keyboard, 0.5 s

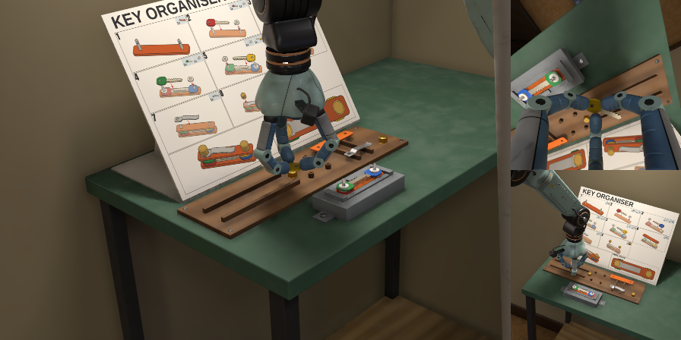R 26 436 928, -1 100 1, -96 -1 27, 20, tips 0 -19 132, 15 8 133, -16 9 132. Base. Camera 495, -3 43 90, 100 6 0

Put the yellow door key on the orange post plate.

> d73 w18 q37 l1 x15 index -1 -1 -1 middle 1 -1 -1
